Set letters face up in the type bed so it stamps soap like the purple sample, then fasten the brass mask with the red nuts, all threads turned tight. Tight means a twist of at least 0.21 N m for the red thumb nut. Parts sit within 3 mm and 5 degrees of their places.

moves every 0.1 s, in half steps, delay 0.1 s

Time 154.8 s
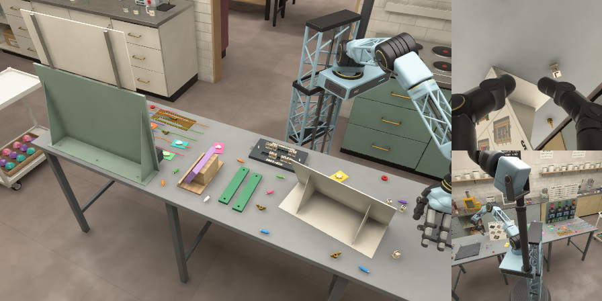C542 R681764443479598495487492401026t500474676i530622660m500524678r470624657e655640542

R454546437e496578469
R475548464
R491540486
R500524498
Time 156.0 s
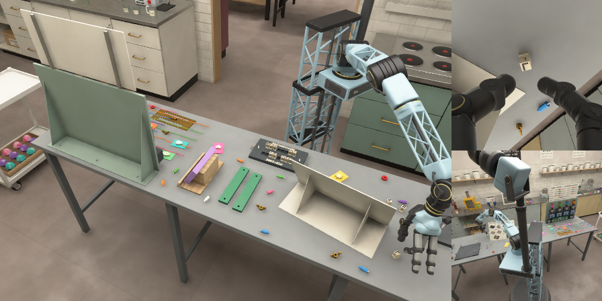C542 R666775429479597491505492400026t500474676i530622660m500524678r470624657e650658535

hold
hold
hold
R500524500500498500500
R500546500
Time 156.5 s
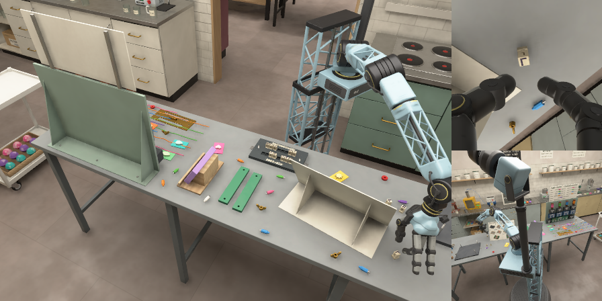C542 R664775428480597490509492401026t500474676i530622660m500524678r470624657e648658536

R500556500e498534491
R500548500e498532491
R500536500e501524494
R500528500e500516498
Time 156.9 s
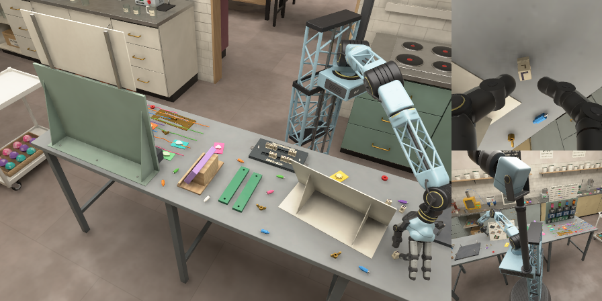C542 R664785428480597490510492401026t500474676i530622660m500524678r470624657e648664534

R500518500
R500512500
hold
hold
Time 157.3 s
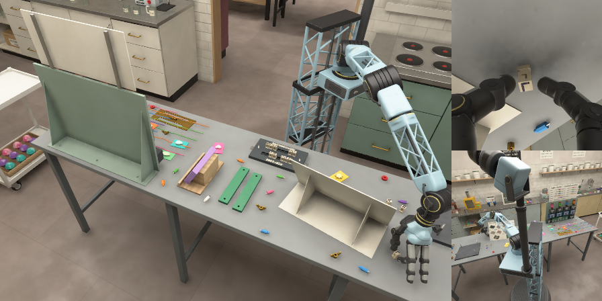C542 R664789428480597490510492401026t500474676i530622660m500524678r470624657e648667533

hold
Rt500501500i500503497m500498500
Rt500505500m500495500
Rm500495500
Rt500505500m500495500
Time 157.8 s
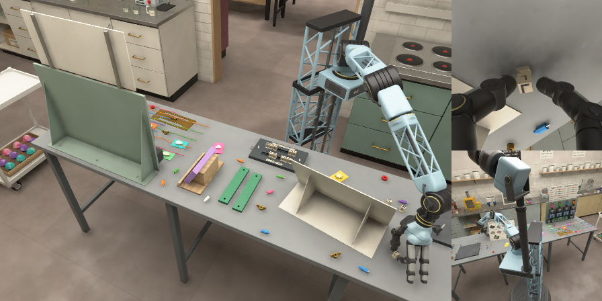C542 R664790428480597490510492401022t500476676i530621660m500521678r470624657e648667533

Rt500505500m500495500
Rt500505500m500495500
Rt500501500m500498499
Rt500503498i500503498m500494497r500498502
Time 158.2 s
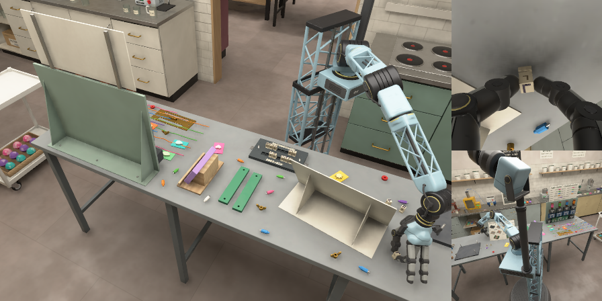C542 R664790428480597490510492401014t500480676i530621660m500518679r470624657e648667533

Rt500505497i500499501m500490495r500495504
Rt500507497i500494505m500488495r500493506
Ri500492506m500489496r500492506
Ri500491507r500492506
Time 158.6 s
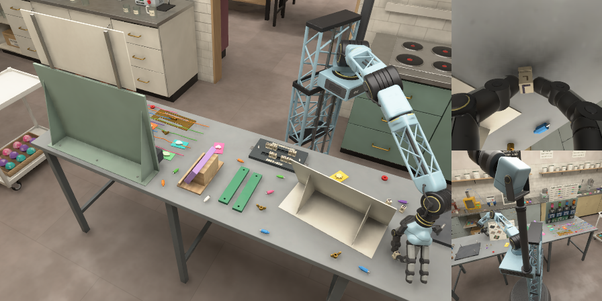C542 R664790428480597490510492401013t500480675i530619662m500516677r470619661e648667533

Ri500492506r500492506
Ri500492505r500492505
Ri500494504r500492505
R500496502i500497502r500492505
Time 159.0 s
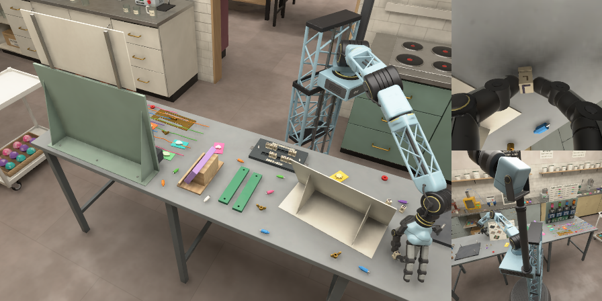C542 R664790428480597490510492401012t500480675i530608670m500516677r470610668e648667533

R500482502i500496502r500492504
R500460500r500493504
R500428500i500497501r500493504
R500402500i500496502r500495503
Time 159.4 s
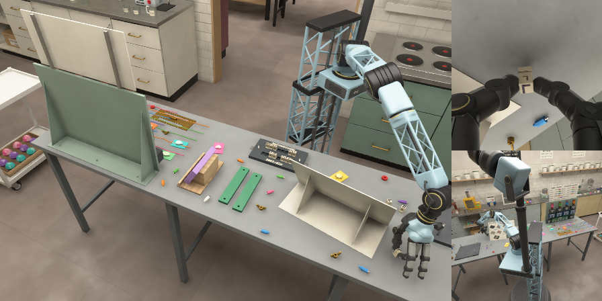C542 R664784428480597490510492401012t500480675i530603673m500516677r470601673e648664534

R500380500i500495502r500494503e491434523
R500366500e489434524
R500358500i500495502e494432527
R502358500i500496502e502436529
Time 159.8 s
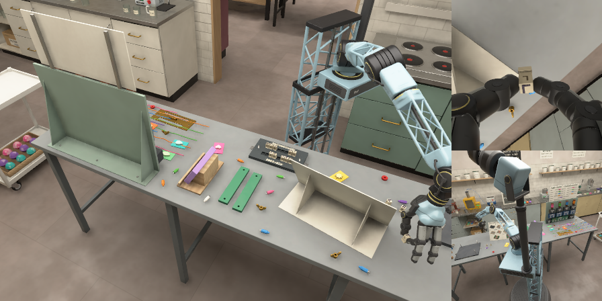C542 R664758428480597489510491401012t500480675i530598675m500516677r470595676e647650538

R502358500e504442529
R500364508e498446528
R501394545e479428543
R505428583e469408561
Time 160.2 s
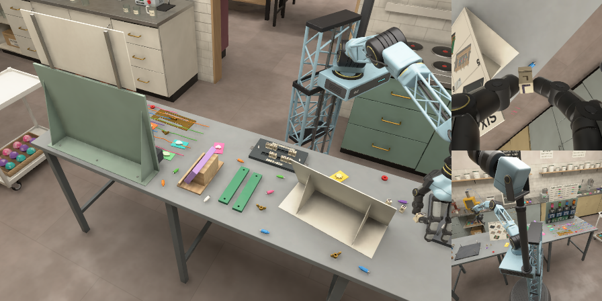C542 R665728430480597489510491401012t500480675i530595676m500516677r470595676e646636545

R506460606e469402571
R508484616e474408574
R506500624e480414577
R504500634e485416583
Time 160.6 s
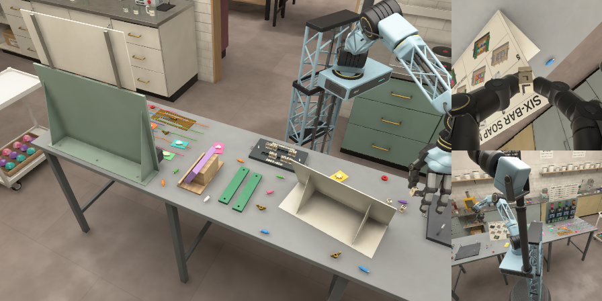C542 R666721453480597489510491401012t500480675i530595676m500516677r470595676e640616559

R503498642502496498500e487416591
R496500644502486498500e486420597
R488502645504478501500e487426601
R480502643504472501500e487430608
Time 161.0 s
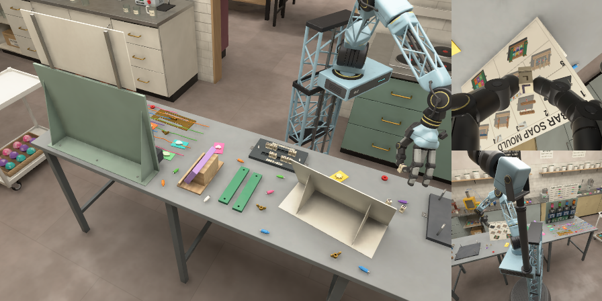C542 R666721482480597487518490402012t500480675i530595676m500516677r470595676e637597579

R474502642504470499500e490436612
R467500638504470499500e498440616
R462500629504470499500e507448614
R462502613502474500500e511456603
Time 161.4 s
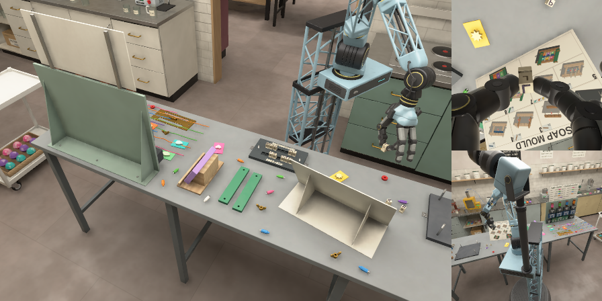C542 R660721512483597483539491408012t500480675i530595676m500516677r470595676e637583604

R460502600502476500500
R460502592504478499500e536468589
R457502589504480499500e556472585
R456500583502480500500
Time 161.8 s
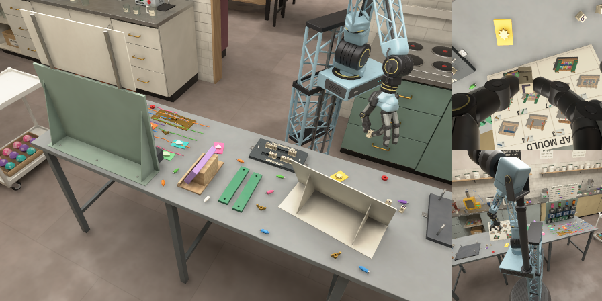C542 R651721533486597481555492417012t500480675i530595676m500516677r470595676e643574625

R454500574502480500500
R447500566502482500500
R437500554502482500500
R430498542502480500500
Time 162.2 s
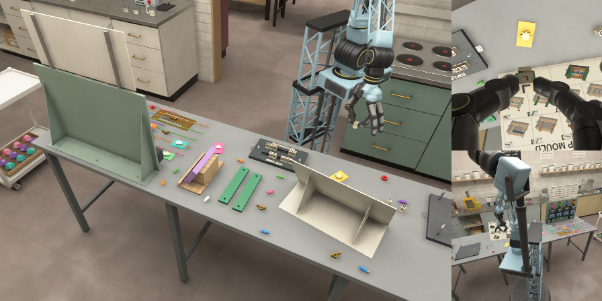C542 R641721548488597480566492426012t500480675i530595676m500516677r470595676e655571641

R425500537500480500500
R422526522500478500500
R421556508502476500500e421510448
R427578495502478502500e405518427
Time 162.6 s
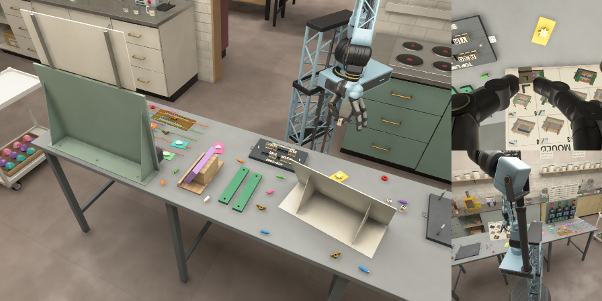C542 R625725555492597478577492437012t500480675i530595676m500516677r470595676e656570644

R442596494502480502500e403524410
R463598500502488502500e417530409
R482582500500496502500e449528422
R494566501e471526426
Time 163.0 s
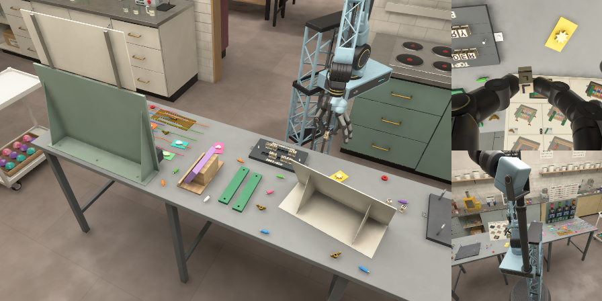C542 R615743554495598479583493445012t500480675i530595676m500516677r470595676e636575628

R496560501e484524429
R494556499e490526430
R496556499e494528431
R498554500e496530430
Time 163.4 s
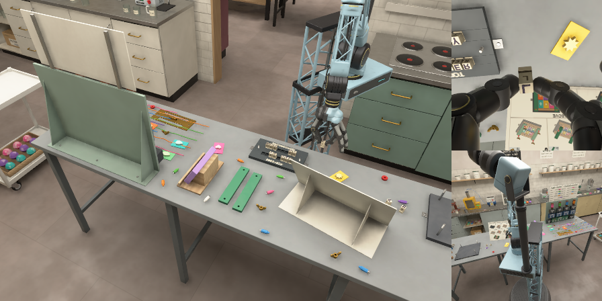C542 R613757554494597478584493446012t500480675i530595676m500516677r470595676e630581612

R498556500e497534428
R498556502e497536428
R500562502e496544422
R498572500e494554415
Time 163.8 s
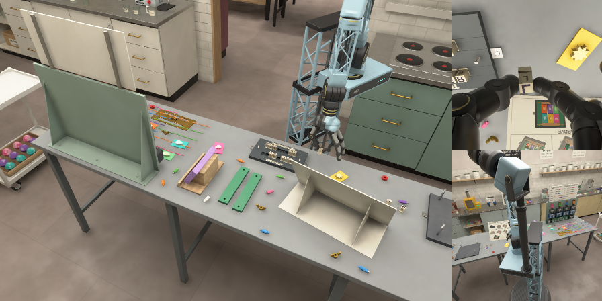C542 R613769554494597478584493446012t500480675i530595676m500516677r470595676e628588598

R498584500e492568404
R498582500t500507497m500491497e491570408
R500564500500500502500e495558429
R500538502
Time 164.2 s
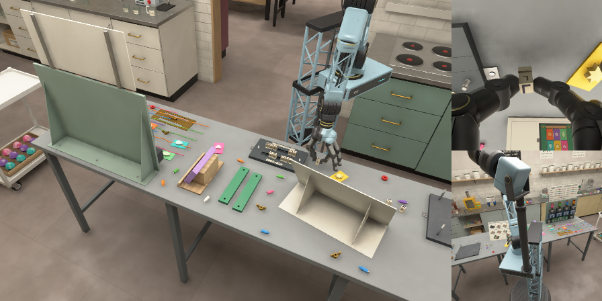C542 R612785553494597478584493445012t500481675i530595676m500516677r470595676e626601579

R502514502
hold
R500500500
hold
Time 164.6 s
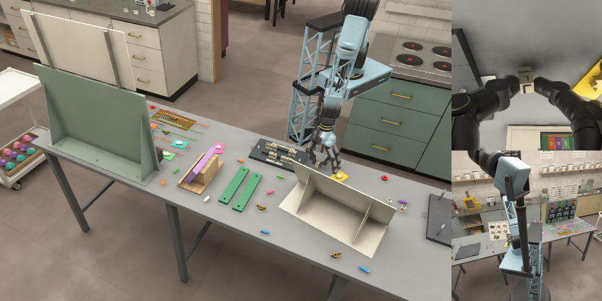C542 R613789554494597478584493445012t500481675i530595676m500517678r470595676e625606574

R498502500498500498500
R498506502495500495500
R497508503495500493500
R499506504497500495500
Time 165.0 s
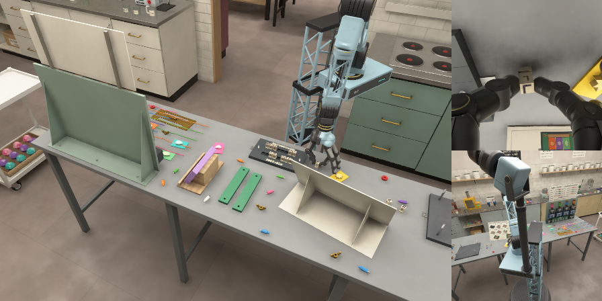C542 R612790554496597476583490446012t500481675i530595676m500517678r470595676e622607574

hold
R502500500
hold
Rt500503499m500495498
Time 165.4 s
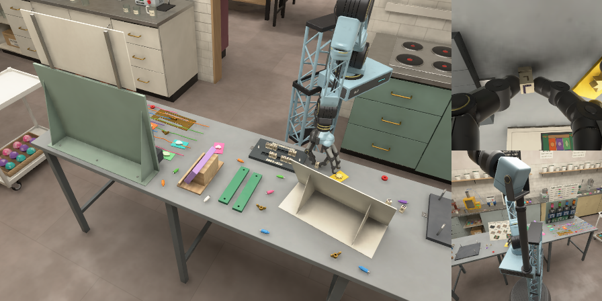C542 R612790554497597475583489446012t500481675i530595676m500517678r470595676e619607575

Rt500499500m500499500
Rm500501500
Rt500499500
R500500500t500499500m500501500
Rt500499500m500501500
Rt500496500m500504500
hold
Ri500507497r500507497
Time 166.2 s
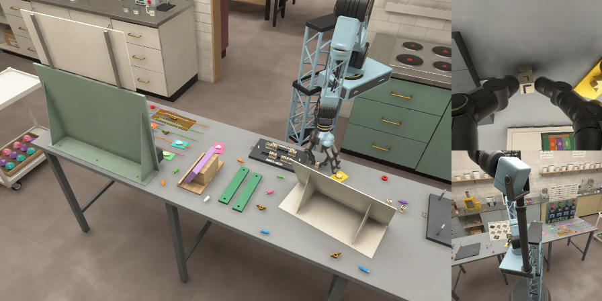C542 R612790554497597475583488446019t500478675i530595676m500520678r470595676e619607575

Ri500517491m500502500r500516491
Rt500498501i500519489r500517491
R500498500i500516490m500501500r500516490
R500490500i500512491r500513491
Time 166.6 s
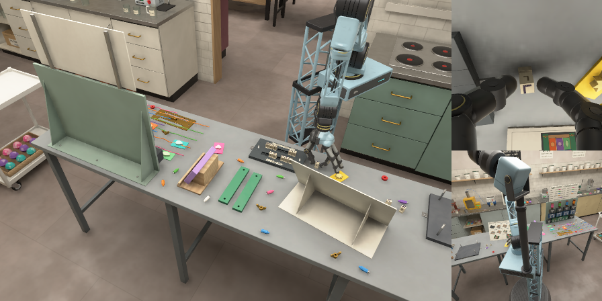C542 R612790554497597475583488446024t500475675i530611668m500523678r470610668e619607575

R500478500i500511491r500512491
R500466500502512500500i500506495r500509493
R502456500505532497500r500506495
R502456498507552495500i500505496
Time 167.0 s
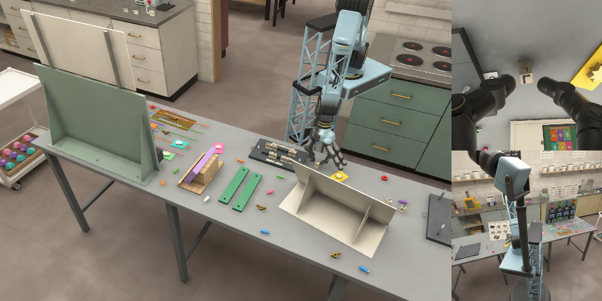C542 R612785554496597476579489440025t500474676i530620661m500523678r470623659e621603579

R500462498508568493500
R500470498508576491500
R500472498508578490500i500502498
R500472498506578489500
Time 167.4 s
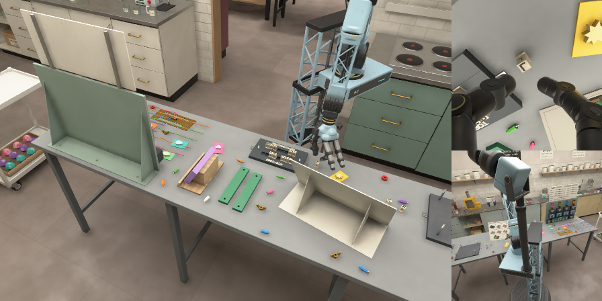C542 R612777554491598485539489409026t500474676i530623659m500523678r470625657e629596585

R501472496502578488500i500503497
R501478496501578488500
R497486495501578488500
R499502496500564490500
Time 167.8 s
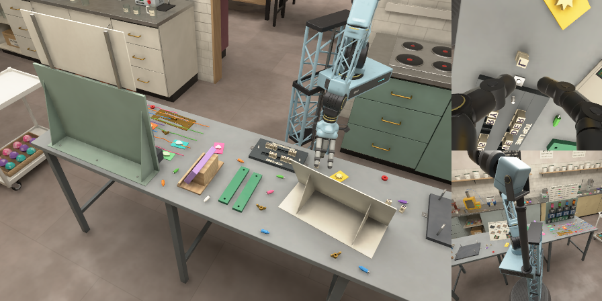C542 R612771554493599491480490403026t500474676i530622659m500523678r470625657e634592588

R500520498499538494500
R500524502499518496500
hold
hold
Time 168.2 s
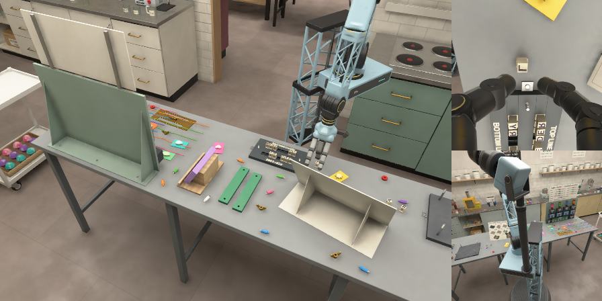C542 R612775553496600492454491411026t500474676i530622659m500523678r470625657e632594586

hold
hold
R498524502500496500500
R498548502500494500500
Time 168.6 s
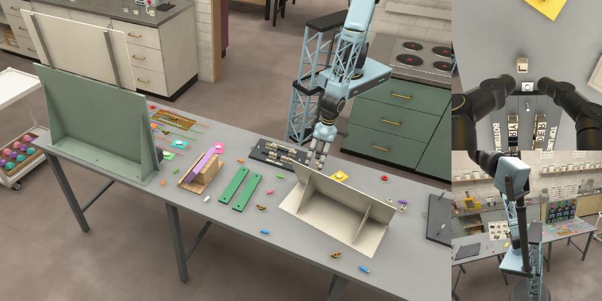C542 R612775553496600492455491411026t500474676i530622659m500523678r470625657e632594586

R498556500
R498548500
R502536502
R502528502
